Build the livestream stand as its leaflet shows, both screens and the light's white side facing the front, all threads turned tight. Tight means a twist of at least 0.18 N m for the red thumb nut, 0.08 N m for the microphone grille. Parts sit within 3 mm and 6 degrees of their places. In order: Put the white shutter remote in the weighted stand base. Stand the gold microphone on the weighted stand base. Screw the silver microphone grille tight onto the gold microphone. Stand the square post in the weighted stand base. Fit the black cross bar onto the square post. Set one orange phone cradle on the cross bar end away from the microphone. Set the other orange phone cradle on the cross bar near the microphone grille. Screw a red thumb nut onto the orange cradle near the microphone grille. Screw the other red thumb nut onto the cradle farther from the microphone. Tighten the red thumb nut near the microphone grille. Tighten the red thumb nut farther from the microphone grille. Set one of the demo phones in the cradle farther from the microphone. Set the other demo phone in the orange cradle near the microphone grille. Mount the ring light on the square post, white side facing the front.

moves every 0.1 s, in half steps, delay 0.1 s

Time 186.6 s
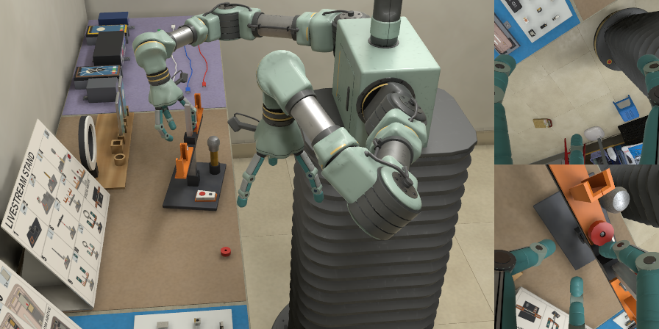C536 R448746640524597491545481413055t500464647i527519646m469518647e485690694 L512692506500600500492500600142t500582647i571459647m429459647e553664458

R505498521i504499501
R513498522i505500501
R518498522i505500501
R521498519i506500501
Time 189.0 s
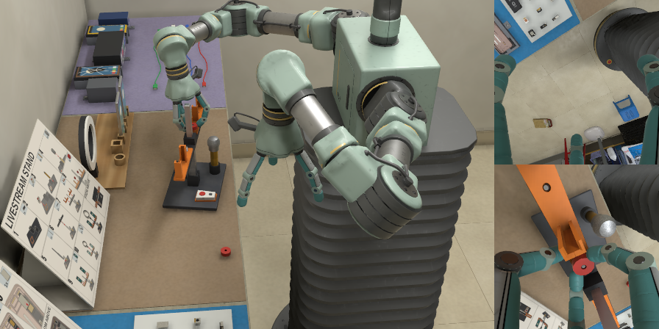C536 R459745644515599492555485418031t500476644i520511644m481510644e492693705 L512692507500600500492500600142t500582647i571459647m429459647e553663458

R514492492498486514500t500520491i475487485m524487485
R511494495498490511500t500493504i505505503m494506504
Rt500486507i507508505m492509505
Rt500484507i508509505m491510505
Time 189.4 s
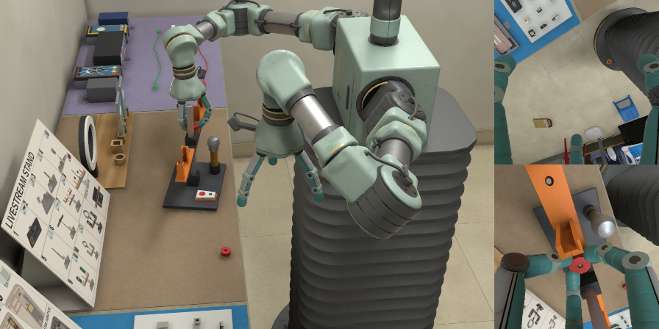C536 R460744643508599492561489422025t500481644i519509644m481507644e493693707 L512692507500600500492500600142t500582647i571459647m429459647e553663458

Rt500500502i500501502m501503502
Rt500510500i493495500m508497500
Rt500512496i487492495m513493495
Rt500522490i474484485m526485485
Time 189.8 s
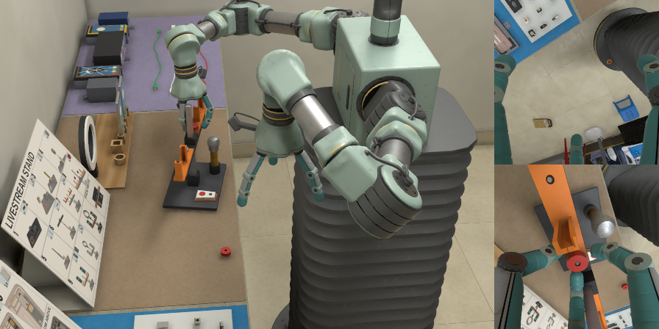C536 R460744643508599492562489422028t500479648i519512647m481511647e493693707 L512692507500600500492500600142t500582647i571459647m429459647e553663458

Rt500529482i465479472m534480473
Rt500530481i463478469m534481473
Ri462479468m532482474
Ri461479468m531483475
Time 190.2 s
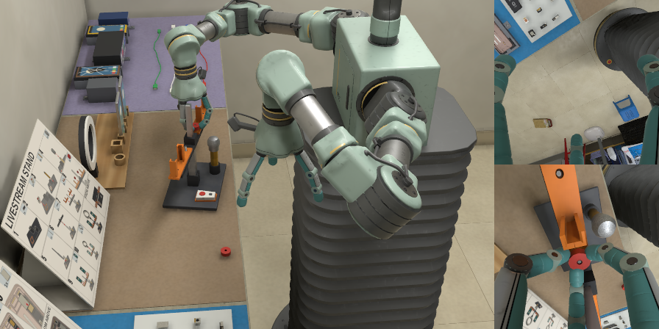C536 R460745642507599492562489422019t500483645i518509646m488507644e493693707 L512692507500600500492500600142t500582647i571459647m429459647e553663458

Rt500526483i461479467
hold
R501494502502502499500t500525484m532485474
R501494502503514498500
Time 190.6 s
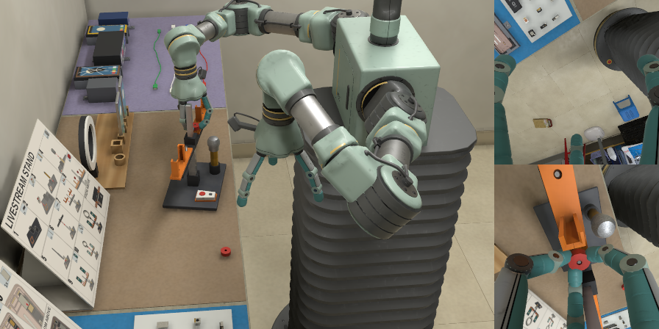C536 R460745643508599492562489422017t500485644i516511646m486505644e493693707 L512692507500600500492500600142t500582647i571459647m429459647e553663458

R501494502508526494500i463477467m533486474
R500496500509538491500
R500496500510542490500m534487474
R500496500511542492500
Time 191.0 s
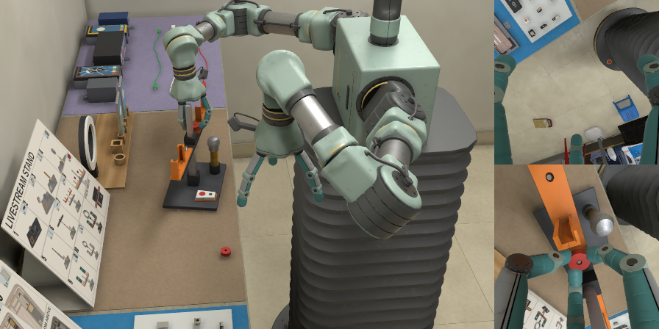C536 R460745642510599495550490414017t500485644i517510646m487506644e492693705 L512692507500600500492500600142t500582647i571459647m429459647e553663458

R500496500511542492500i463478468
R499496498514542492500
R499496498514542492500m531486475
R499496498514542492500i460481467m530485476
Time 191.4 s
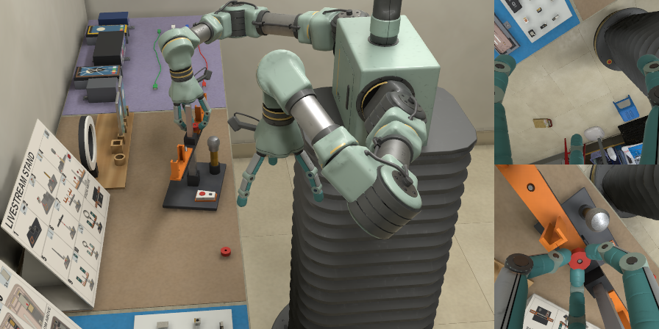C536 R460745642514599499528495404017t500485644i520508647m490508643e490693702 L512692507500600500492500600142t500582647i571459647m429459647e553663458

R500494500513542494500
R500496500514542492500t501525485i458483467m528484478
R500496500514540495500
R500496500512530496500t501525485i457483466m527483478
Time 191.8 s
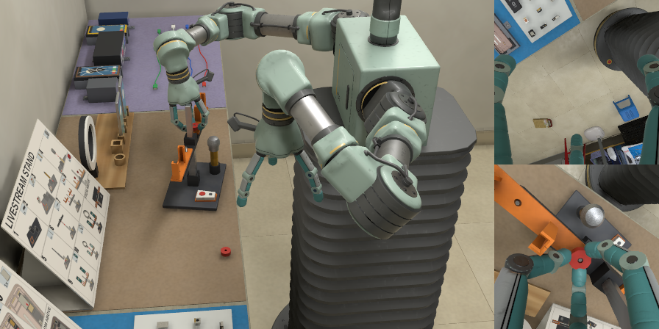C536 R459745642518598502504501400018t500485644i521507647m491509643e488693699 L512692507500600500492500600142t500582647i571459647m429459647e553663458

hold
Rt501525484i455485465m525483479
Rt501525484
Rt502525484m525482480
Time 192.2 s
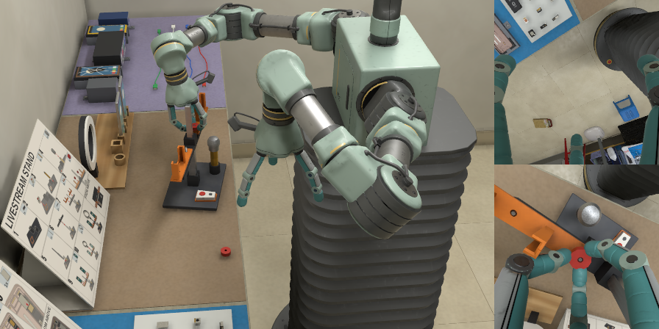C536 R459745642519598504495506400018t500485645i522506647m492509643e487693698 L512692507500600500492500600142t500582647i571459647m429459647e553663458

Rt502525484i455486464m524482480
Rt502524484i454486464
Rt502524484
Rt502524485i454486464
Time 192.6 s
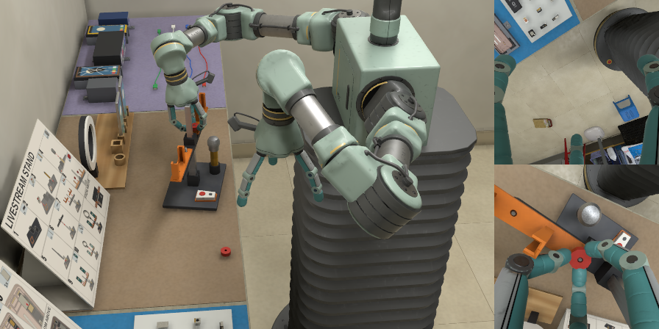C536 R459745642519598504495505400018t500485645i521507647m491509643e487693698 L512692507500600500492500600142t500582647i571459647m429459647e553663458

R503494500t502524485i454487464m524482481
Rt502524485
Rt502524485i454487463m524481481
R502494499t503524485
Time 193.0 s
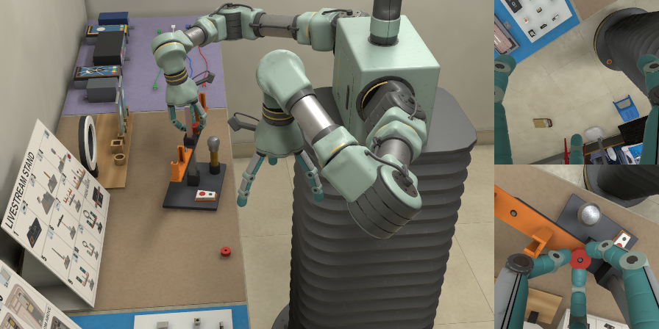C536 R459745642519598504495505400018t500485645i521508647m491508643e487693698 L512692507500600500492500600142t500582647i571459647m429459647e553663458

Rt503524485i454487463
Rt503524485
Rt503524485m524482480
Rt503524485i454486462
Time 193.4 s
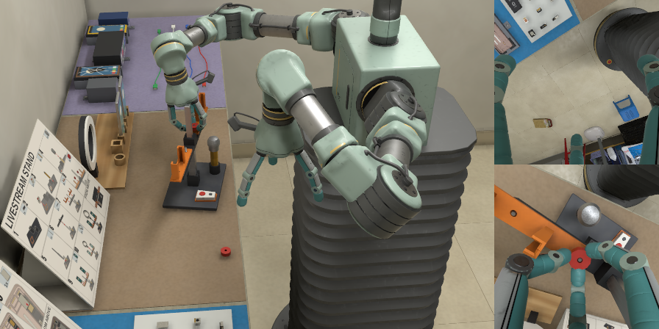C536 R459745642519598504495505400017t500485645i520508647m490508643e487693698 L512692507500600500492500600142t500582647i571459647m429459647e553663458

R503494500500500500500t501513494i472490484m513490492
R503494500498498501500t500501500i500499500m501500500
R503494500498494501500t500499500i501501500m499501500
R503496500496492501500t500498499i502502500m498501500
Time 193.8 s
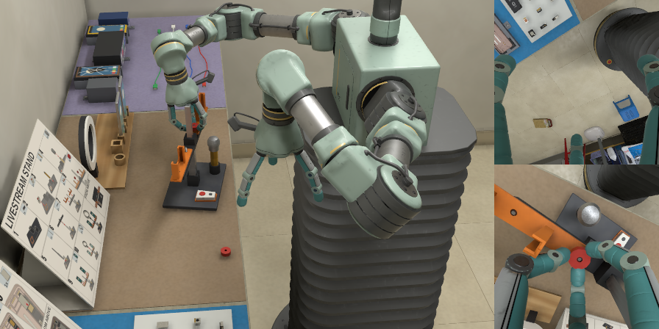C536 R459744642519598504497505400021t500483646i523508648m489508644e487692698 L512692507500600500492500600142t500582647i571459647m429459647e553663458

R504496502496492501500t500497499i501502499m497502500
R504498502496492501500t500493500i503504499m492504501
R504498502494486502500t500492501i502504499m491504502
R507498503492474503500i500503500m492503502
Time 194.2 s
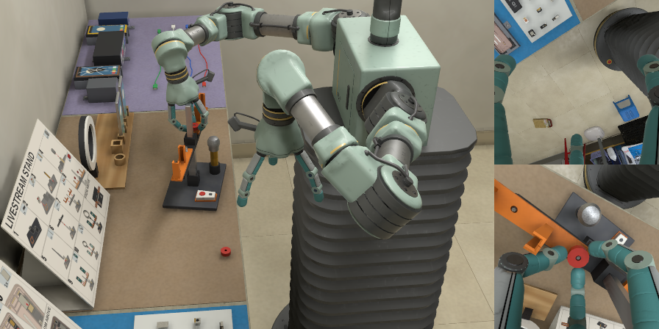C536 R459744642518598502502502400033t500476646i525512647m482512645e488693699 L512692507500600500492500600142t500582647i571459647m429459647e553663458

R508498504489464505500m495502502
R508498504487458506500m497501501
R506498505486456508500m498501501
R505498504486456508500
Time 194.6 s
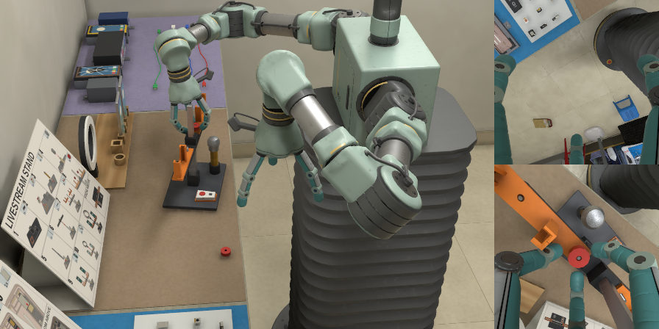C536 R460744642515599499524496403038t500473646i524513647m478513646e489692702 L512692507500600500492500600142t500582647i571459647m429459647e553663458

R505498504487456509500
R505498504487456509500m499500500
R505498504487456509500
R504498502488456511500
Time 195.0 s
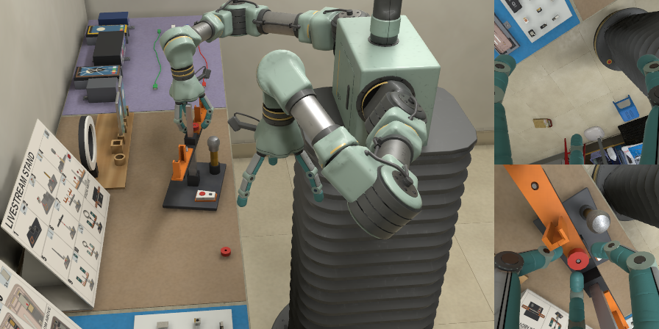C536 R460744643511599495548491413039t500473646i524513647m477513647e492692705 L512692507500600500492500600142t500582647i571459647m429459647e553663458

R504498502490464510500
R504498502495476506500
hold
hold
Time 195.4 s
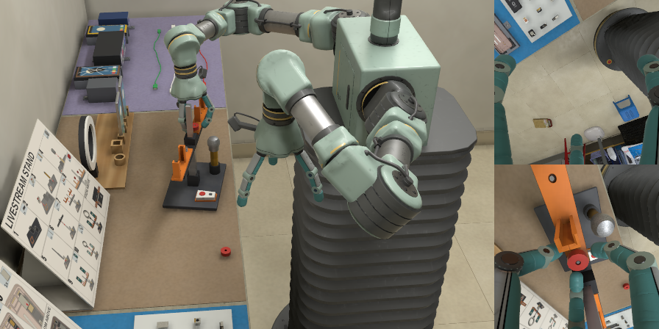C536 R460744643508599492562489422039t500473646i524513647m476513646e493692707 L512692507500600500492500600142t500582647i571459647m429459647e553663458

Rt500508500i492496500m507496500
Rt500511500i489494500m510494500
Rt500508500i492496499m507496500
Rt500508497i488493494m511494495
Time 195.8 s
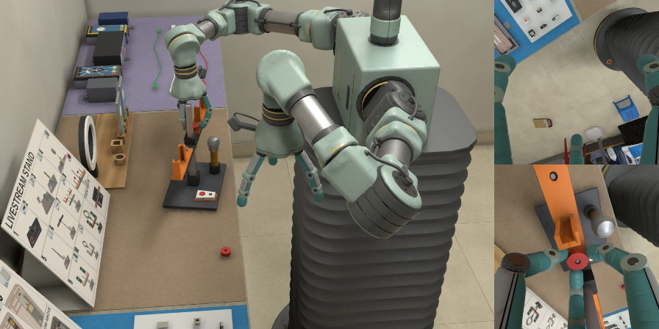C536 R460744643508599493562489422023t500481647i517510647m483509647e493692707 L512692507500600500492500600142t500582647i571459647m429459647e553663458

Rt500517490i477487484m523487485
Rt500527482i466481472m534481472
Rt500528481i465480470m535480469
Rt500524485i467482474m533481473
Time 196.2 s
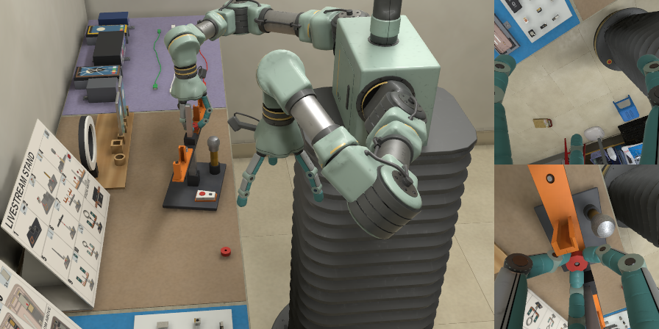C536 R460744643508599493562489422018t500484644i515507645m485509646e493692707 L512692507500600500492500600142t500582647i571459647m429459647e553663458

Rt500518490i473488482m527483480
Rt500517491i474489484m525483482
R503496500500508497500
R500496500504520495500
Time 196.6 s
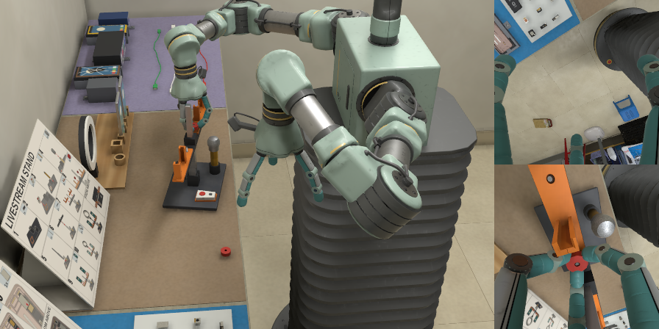C536 R460744643508599493561489422018t500484645i515507645m485509646e493692707 L512692507500600500492500600142t500582647i571459647m429459647e553663458

R500496500507532493500
R499496498511538492500t500521488i470488480m529482478
R499496498511542492500t500523486i466487476m531479474
R499496498511544492500t500526483i462486471m533476470
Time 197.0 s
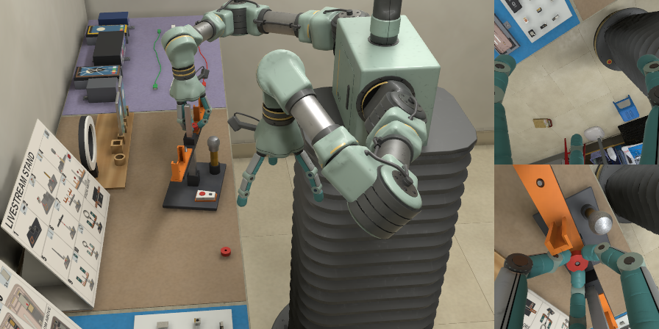C536 R460744642511599496545491411018t500484645i517505645m487511645e491692704 L512692507500600500492500600142t500582647i571459647m429459647e553663458

R499496498511544492500i461488471m531475471
R499496498513542494500i460490471
R500496500514542492500m529473472
R497496500514542492500
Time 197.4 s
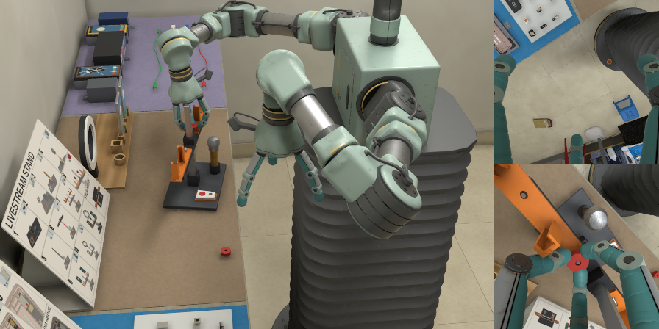C536 R460744642515599500522496403018t500484644i518503645m488512645e489692701 L512692507500600500492500600142t500582647i571459647m429459647e553663458

R497496500514544492500i459492471m528472472
R497496500515544494500
R500496500514536495500i458493470m527470471
Rt501525484i456495470m525469472
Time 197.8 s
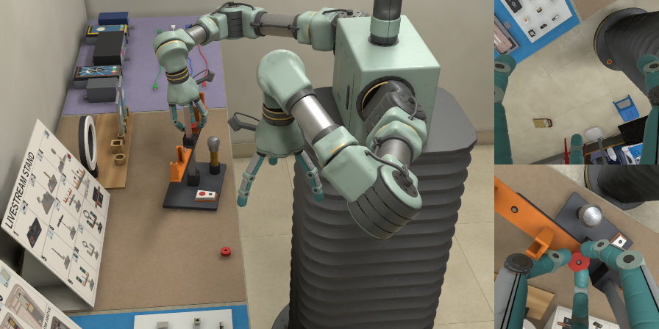C536 R459745642519598503500503400018t500485644i520501646m491513643e488692699 L512692507500600500492500600142t500582647i571459647m429459647e553663458

hold
R500494500503506500500t501525484i454498469m522467474
hold
Rt501525484i453499468m521466474
Rt502525484m520466474
